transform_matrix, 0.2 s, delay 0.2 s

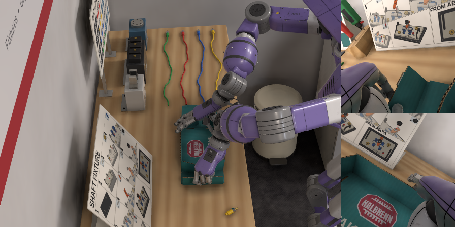R 529 72 42, 0 12 -99, 98 20 3, 96, tips 16 -37 105, 27 143 97, 4 142 112, -17 145 97. L 500 290 38, 0 0 -100, -50 -87 0, 0, tips 21 -43 103, 18 -60 107, 6 -45 63, -10 -43 56. Base. Camera 334 1500 1498, 16 -71 -68, -99 -16 -6
right matrix: -0.206 0.979 0.003 0.529 0.972 0.204 0.116 0.072 0.113 0.027 -0.993 0.042; gripper: 0.096; thumb: 0.016 -0.037 0.105; index: 0.027 0.143 0.097; middle: 0.004 0.142 0.112; ring: -0.017 0.145 0.097
left matrix: 0.867 -0.499 -0.001 0.500 -0.499 -0.867 0.001 0.290 -0.002 0.000 -1.000 0.038; gripper: 0.000; thumb: 0.021 -0.043 0.103; index: 0.018 -0.060 0.107; middle: 0.006 -0.045 0.063; ring: -0.010 -0.043 0.056
base: 0.000 0.000 0.000

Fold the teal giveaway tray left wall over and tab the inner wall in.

right matrix: -0.206 0.978 0.043 0.530 0.973 0.200 0.116 0.070 0.105 0.065 -0.992 0.024; thumb: 0.015 -0.037 0.106; index: 0.026 0.143 0.097; middle: 0.004 0.139 0.116
left matrix: 0.865 -0.502 -0.002 0.501 -0.502 -0.865 0.002 0.287 -0.003 0.000 -1.000 0.046; thumb: 0.020 -0.056 0.095; index: 0.022 -0.041 0.095
